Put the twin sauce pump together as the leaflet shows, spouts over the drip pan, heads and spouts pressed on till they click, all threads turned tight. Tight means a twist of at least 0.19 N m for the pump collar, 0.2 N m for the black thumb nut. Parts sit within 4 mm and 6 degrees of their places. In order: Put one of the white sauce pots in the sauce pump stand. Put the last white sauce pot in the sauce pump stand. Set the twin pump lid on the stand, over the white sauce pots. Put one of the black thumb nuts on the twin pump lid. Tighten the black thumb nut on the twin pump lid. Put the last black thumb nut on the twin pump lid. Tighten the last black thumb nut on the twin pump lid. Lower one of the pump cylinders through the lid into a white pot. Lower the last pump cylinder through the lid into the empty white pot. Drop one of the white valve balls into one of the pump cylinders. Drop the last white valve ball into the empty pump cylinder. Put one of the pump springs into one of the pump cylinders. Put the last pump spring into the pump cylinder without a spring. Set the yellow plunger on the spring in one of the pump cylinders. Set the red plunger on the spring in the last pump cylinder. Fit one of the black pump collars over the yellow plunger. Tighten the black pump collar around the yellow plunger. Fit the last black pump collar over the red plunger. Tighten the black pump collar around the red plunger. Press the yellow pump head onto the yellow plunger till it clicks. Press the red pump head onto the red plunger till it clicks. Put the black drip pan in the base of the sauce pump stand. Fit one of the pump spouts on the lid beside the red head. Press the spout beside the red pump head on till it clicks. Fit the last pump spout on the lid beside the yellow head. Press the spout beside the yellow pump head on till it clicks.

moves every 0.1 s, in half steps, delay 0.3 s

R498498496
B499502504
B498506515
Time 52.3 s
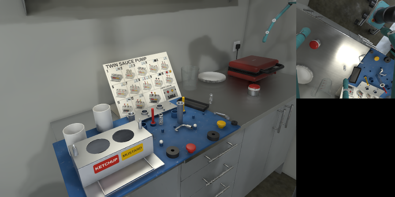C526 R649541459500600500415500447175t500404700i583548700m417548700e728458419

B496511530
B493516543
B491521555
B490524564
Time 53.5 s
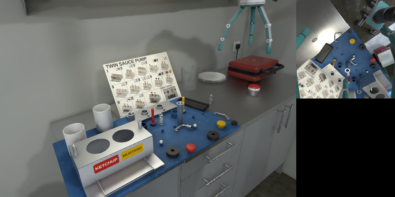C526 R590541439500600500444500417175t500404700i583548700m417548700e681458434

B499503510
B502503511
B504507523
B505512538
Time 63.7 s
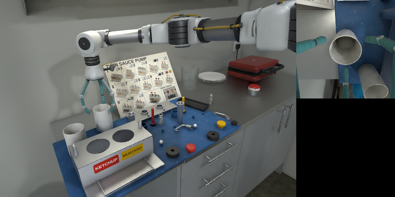C526 R440601440500600500504500400101t500442700i549529700m451529700e529521427

hold
Rt500502500i498499500m502499500
Rt500504500i496498500m504498500
Rt500504500
Rt500505500i496498500m504498500
Rt500505500i496497500m504497500
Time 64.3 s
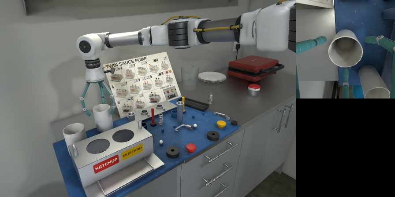C526 R440603440500600500504500400099t500444700i549528700m451528700e529523427

Rt500505500i496497500m504497500
Rt500505500i496497500m504497500
Rt500505500i496498500m504498500
Rt500505500i496498500m504498500
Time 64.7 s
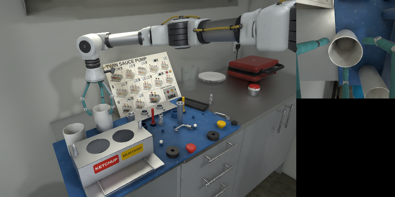C526 R440603440500600500504500400087t500450700i543525700m457525700e529523427

Rt500505500i495498500m505498500
Rt500501500i496497500m505498500
Ri500500499m505497500
Rt500508498i491495498m508495498
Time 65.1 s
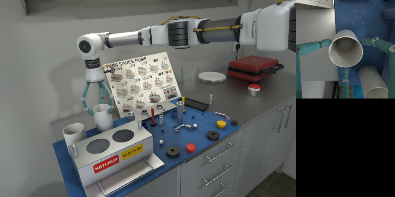C526 R440603440500600500504500400076t500456700i539523700m462522700e529522427

Rt500517497i481489496m517490496
R504494496t500522496i473484494m524485494
R508478489m524485494
R516458479m524485494
R528438457
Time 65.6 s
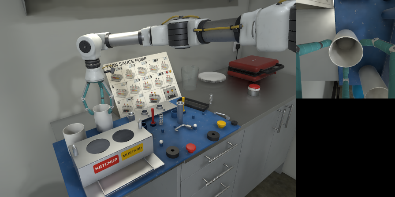C526 R440603440500600500504500400072t500458699i538522699m464521699e529523427

R542424437
R552414420
R557412413
R561420407
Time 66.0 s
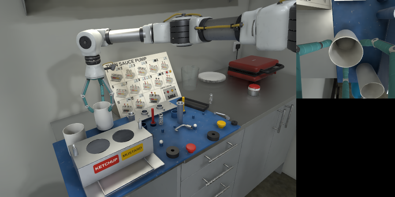C526 R442597436500600500504500400071t500458699i537522699m464521699e532520429

R563432402
R568452395e528486515
R570470389
R568486395i475483494m525486494
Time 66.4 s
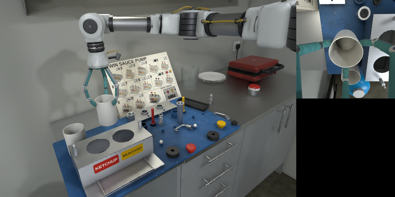C526 R452583421499600501504501400071t500458699i537522699m464521699e540516435

R562498404
R547506428
R533510450
R518508473
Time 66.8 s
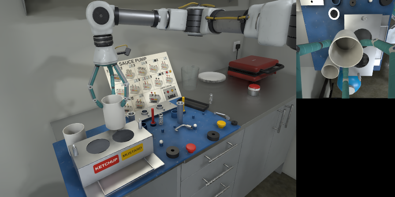C526 R463576402499600501504501400071t500458699i537522699m465521699e545514437

hold
hold
R503498496
hold
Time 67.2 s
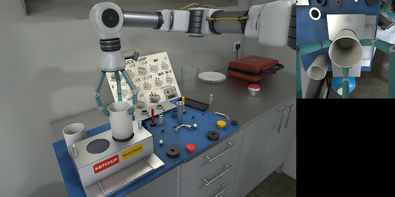C526 R470578392500600501504501400071t500458699i537522699m465521699e545515437

hold
R501500497
R501504497
R501508497
R502510499
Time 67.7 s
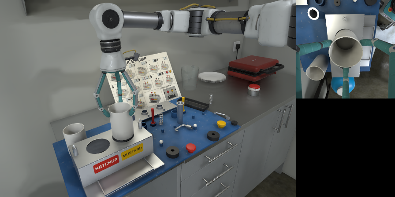C526 R470578392500600500504500400071t500458699i537522699m465521699e545515437

R504510498
R504508498
R503504496
hold
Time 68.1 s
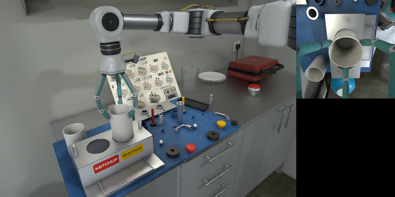C526 R470581392500600500504500400071t500458699i537522699m465521699e545515437

hold
hold
R504506498
R502518499
R502536499
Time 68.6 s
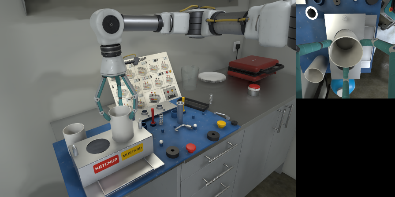C526 R470582392500600500504500400071t500458699i537522699m465521699e545516437

R501548497
R503556496i475482494m524485494
R503556496
R504550498
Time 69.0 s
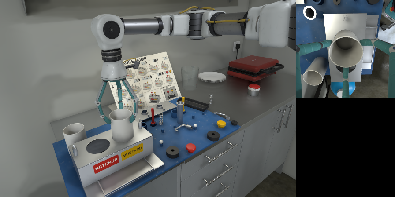C526 R470587392500600500504500400071t500458699i537522699m465521699e546517437

R502542499
R502530499
R503518496
hold
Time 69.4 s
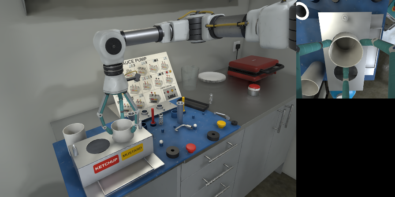C526 R470597392500600500504500400071t500458699i538522699m465521699e546520437

R503500496
hold
hold
hold
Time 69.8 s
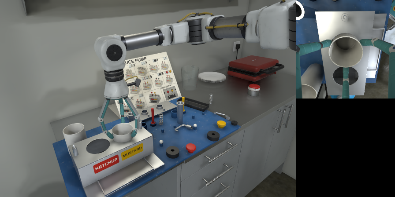C526 R470601392500600500504500400071t500458699i538521699m465521699e546521437

hold
R502498499
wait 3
Rt500510499i487491498m512492498
Rt500499500i500500501m500500501
Ri501500500m499500500
Rt500499500i501501500m499501500
Rt500499500i501501500m499501500
Rt500498500i502501500m498501500
Rt500492500i507504500m492504500
Rt500487500i510506500m488506500
Ri507504500
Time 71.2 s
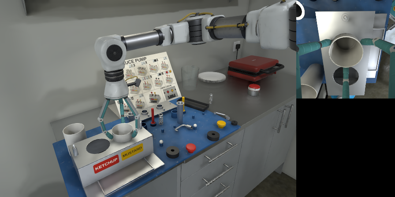C526 R470601392500600500504500400076t500456699i540523700m463522700e546521437

hold
hold
hold
R501486497
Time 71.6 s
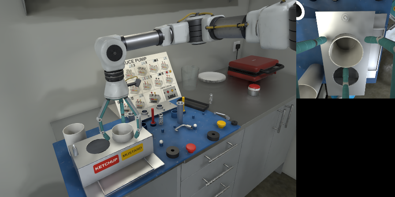C526 R470601392500600500504500400101t500443699i549528700m451528700e546521437

R501466497
R482450500e489484496
R449446505e468486485
R413460510e442494469
R386482514e420500452
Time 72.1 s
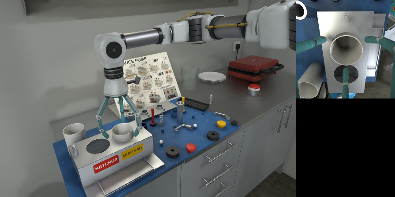C526 R469597392500600500504500400101t500443699i549528700m451528700e546521437

R373498519
R368504519501500502500
R373506519
R383506516
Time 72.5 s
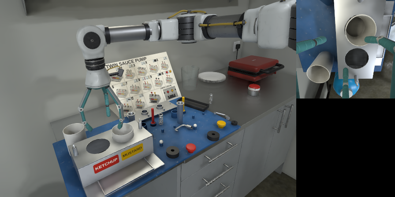C526 R453592395501600500504500400101t500443699i549528700m451528700e536519432

R404508514
R433512509
R462512505
R486508503
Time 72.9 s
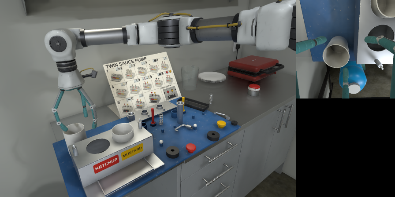C526 R430593398501600499504499400101t500443699i549528700m451528700e519520418

hold
R502498499
hold
hold
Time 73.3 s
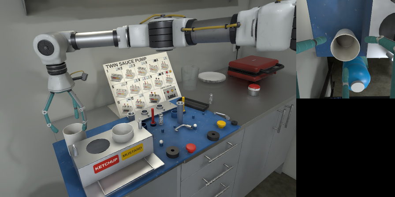C526 R422596400500600500504500400101t500443699i549528700m451528700e512520410

R503504496
R503514496
R503526496
R503530496
R503526496
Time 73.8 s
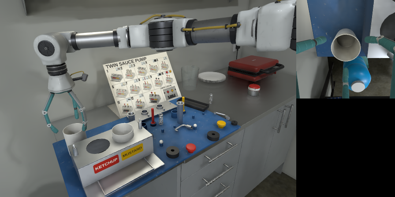C526 R422596400500600500504500400101t500443699i549528700m451528700e512520410

R504520496
hold
R504502498
hold
